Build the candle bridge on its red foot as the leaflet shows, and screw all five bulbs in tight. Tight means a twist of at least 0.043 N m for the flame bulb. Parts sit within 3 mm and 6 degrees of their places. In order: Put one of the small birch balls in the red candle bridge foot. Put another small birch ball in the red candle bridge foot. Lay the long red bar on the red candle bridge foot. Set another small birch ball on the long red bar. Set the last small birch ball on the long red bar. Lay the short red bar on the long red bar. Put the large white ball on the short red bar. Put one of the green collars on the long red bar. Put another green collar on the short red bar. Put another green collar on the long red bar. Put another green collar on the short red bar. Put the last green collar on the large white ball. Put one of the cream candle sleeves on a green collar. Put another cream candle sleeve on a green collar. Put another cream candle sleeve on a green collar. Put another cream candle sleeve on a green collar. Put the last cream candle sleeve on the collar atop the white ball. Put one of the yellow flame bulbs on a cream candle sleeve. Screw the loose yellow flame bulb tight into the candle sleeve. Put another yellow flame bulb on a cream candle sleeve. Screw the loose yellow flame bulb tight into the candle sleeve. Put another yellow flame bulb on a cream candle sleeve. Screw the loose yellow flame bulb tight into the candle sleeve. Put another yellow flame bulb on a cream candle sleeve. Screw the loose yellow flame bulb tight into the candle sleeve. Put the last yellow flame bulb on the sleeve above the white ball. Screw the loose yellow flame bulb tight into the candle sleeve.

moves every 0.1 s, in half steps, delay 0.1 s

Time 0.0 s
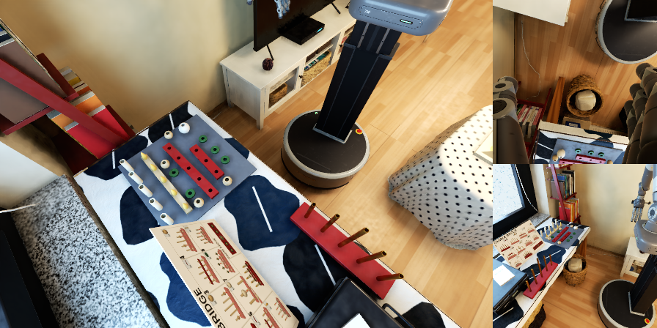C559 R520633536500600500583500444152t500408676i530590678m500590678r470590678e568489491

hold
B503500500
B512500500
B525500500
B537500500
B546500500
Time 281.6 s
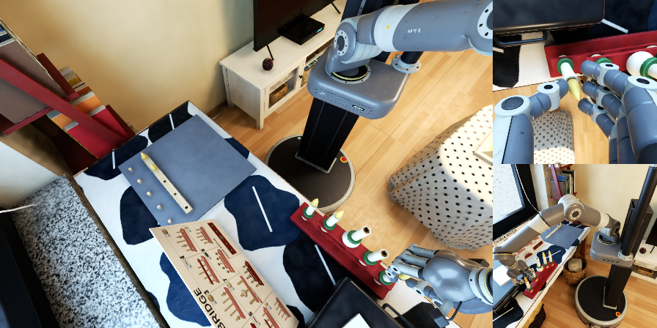C559 R597660262485598514421479558020t500478676i530518677m500522678r470518677e603549340

R500498500515396484500
R500498500515396484500t500499500i500502501r500501501
R500500500518396485500t500499500i500502501r500502501
R500500500516398486500t500499500i500503501m500499500
R500500500515398484500t500499500
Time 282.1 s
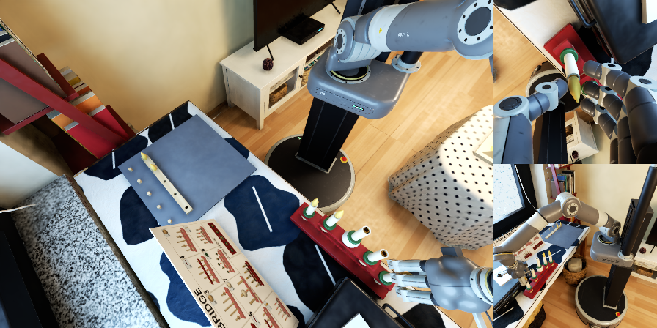C559 R597660262485598514405489471021t500477676i530520678m500522678r470520678e595548339

R499500503515398484500
R499500503516400486500
R500500500516402486500
R500500500516402486500
R498500501515402484500
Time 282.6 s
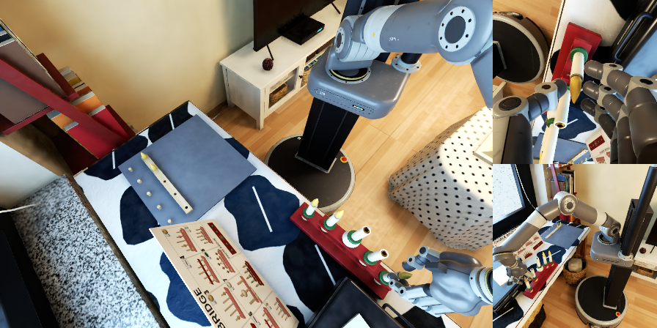C559 R597660262485598515470510405021t500477676i530521678m500521678r470521678e588548338

R498498501513402484500
R498498501514402486500e471506496
R500498500516402486500
R499500498516402486500
R500500500514400486500
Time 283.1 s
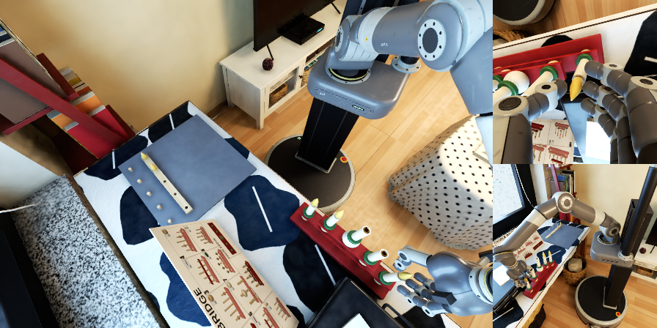C559 R597660262485598514561521424021t500477676i530521678m500521678r470521678e581550337

R500500500514400486500
R500500500516402486500
R500502500516402486500
R500500500516402486500
R500498500514404486500
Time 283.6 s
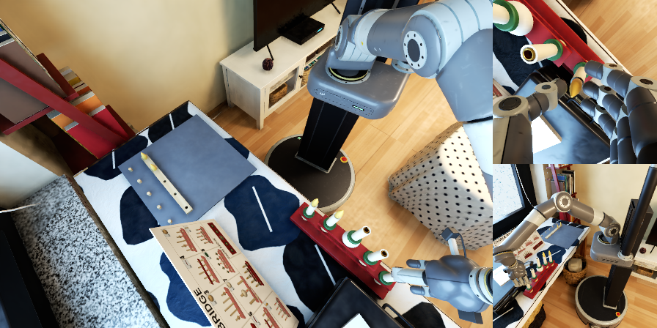C559 R597660262485598515599514510021t500477676i530521678m500521678r470521678e576552336

R497500499514406486500
R500500500514406486500
R500500500514406486500t500502500i500499500m500498500r500498500e470516494
R501500502516404486500t500505500i500496500m500494500r500495500e445534488
R498500501516404486500r500495500e431550485
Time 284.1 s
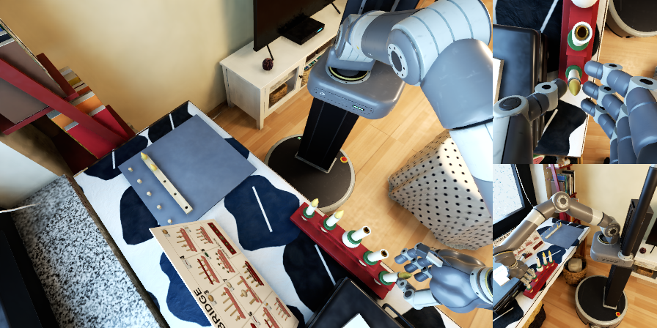C559 R597660262485598515544493590015t500479676i530519678m500518678r470518678e568556335

R499500498510422488500t500505500i500496500m500494500r500495500e445544488
R499500498506456493500t500500499i500496500m500499499r500495500
Rt500499500i500496500m500499499
R500502500500506500500t500503499i500501500m500496499r500500499
R500500500495532504500t500506499i500500499m500494499r500499499e514486503
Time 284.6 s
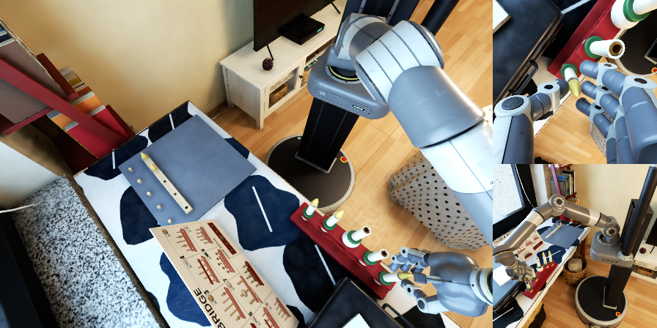C559 R597660262485598515518488598014t500480676i530515678m500518679r470513678e561562333

R501500502489570510500t500507498i500500499m500494498e541464508
R503500501486592514500e559456510
R500500500484598514500m500494498e559462510
R500500500484596514500
R500498500486596514500
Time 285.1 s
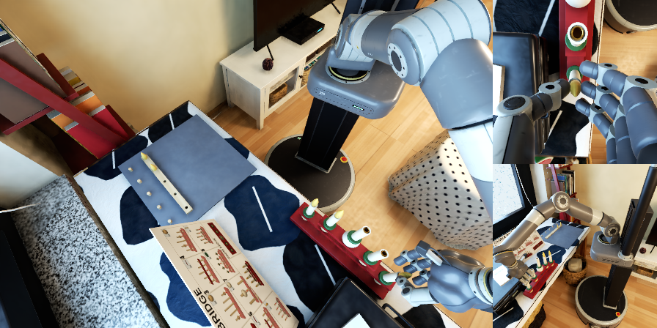C559 R597660262485598514584505554012t500482676i530515677m500518678r470512677e573553336

R499500498486596514500
R499500498486596514500
R500500500485596516500
R498500501485596516500
R497500499486596514500
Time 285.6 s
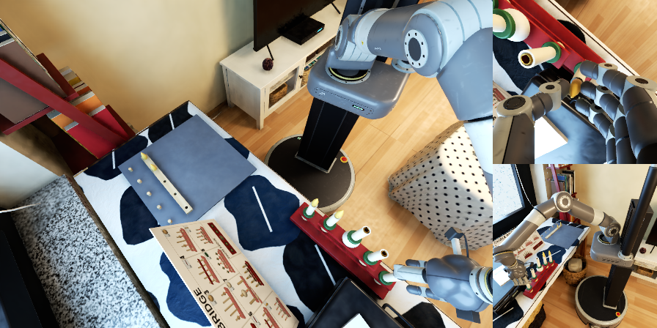C559 R597660262485598514591519464012t500482676i530515677m500518678r470512677e578551337

R497500499486596514500
R498500501484596514500
R498502501485598516500
R498500501487600516500
R500502500486600514500
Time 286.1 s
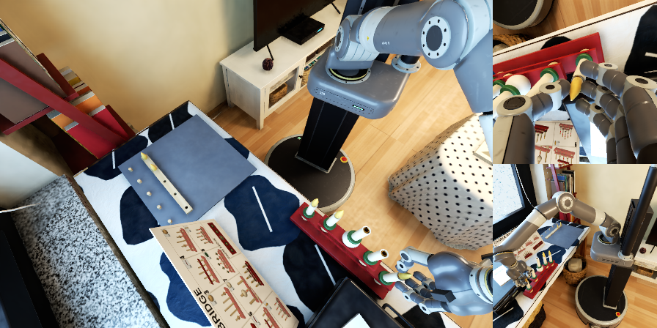C559 R597660262485598515521518404013t500482676i530515677m500518679r470512677e584549338

R500500500486594514500
R502500499491558510500
hold
hold
hold
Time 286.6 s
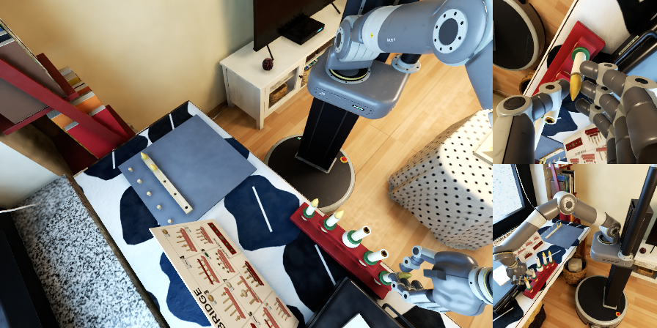C559 R597660262485598515475511404012t500482676i530515677m500517679r470512677e588548338

R503500501t500510496i500497499m500492497r500497499
R503500503t500516493i500494498m500488496r500494497
R503502503500502500500t500518492i500493498m500487495r500493497
R505500502498506501500m500486495
R504500500496518501500t500516493m500485494
R504500500495534504500m500483494
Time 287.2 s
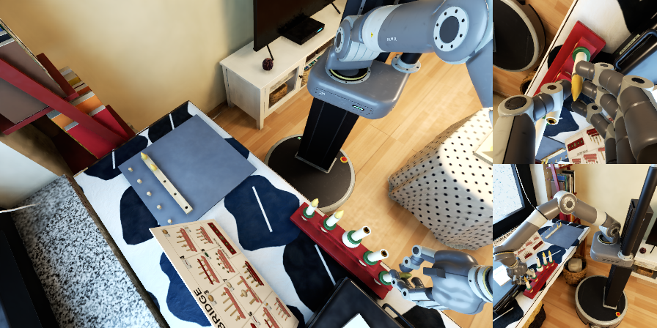C559 R597660263485598514471509405010t500485675i530508675m500519679r470506674e588547339

R506500498494550507500r500499500e508502499
R506500498491564510500i500499500
R506500498489572510500
R507500495489574510500
R506500493489574510500t500514494
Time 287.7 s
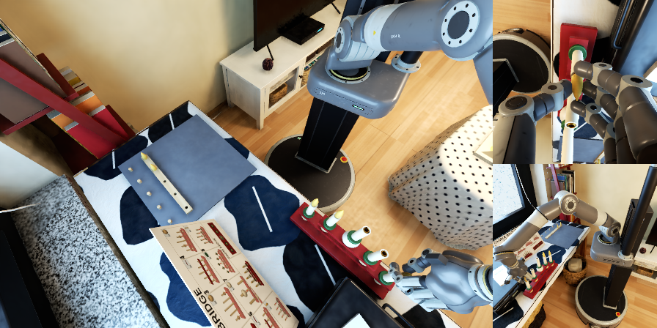C559 R597660263485598515419497441009t500486675i530507675m500519679r470505674e592547339

R505500492489568510500m500482494
R504500492492542507500
R502502493496514501500m500481493
Rt500512495
hold
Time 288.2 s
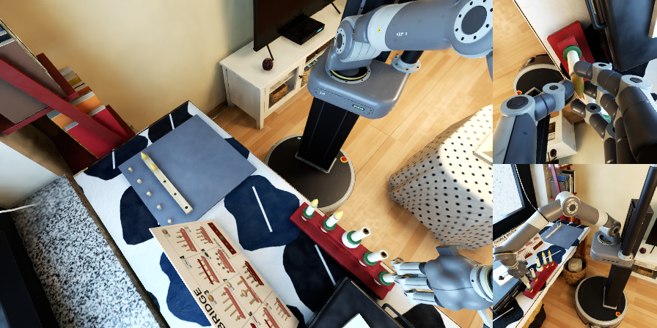C559 R598660263485598514405490471009t500488674i530507675m500520680r470505674e595547339

hold
R502502495500502500500t500509496m500485495
Rt500503499m500495499
R500502494t500499500i500501500m500501500r500501500
Rt500498500i500502500m500502500r500502500
